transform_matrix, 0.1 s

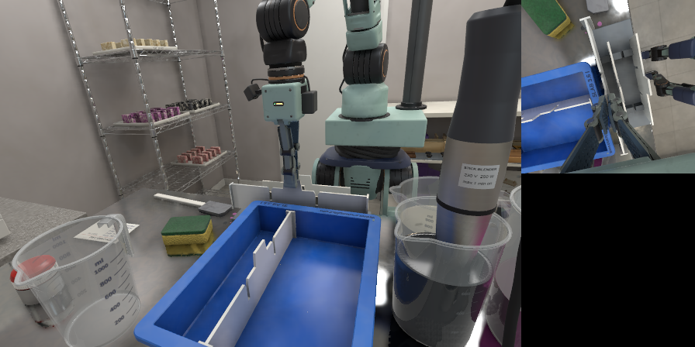R 453 -101 121, -1 0 -100, -100 -1 1, 3. Base. Camera 931 62 334, -84 -40 -37, -40 91 -9
matrix: 0.011 -1.000 -0.005 0.453 -1.000 -0.011 -0.004 -0.101 0.004 0.005 -1.000 0.121; gripper: 0.003
base: 0.000 0.000 0.000

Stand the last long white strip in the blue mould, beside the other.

matrix: -0.059 -0.998 -0.006 0.454 -0.998 0.059 -0.004 -0.101 0.004 0.005 -1.000 0.157; gripper: 0.000
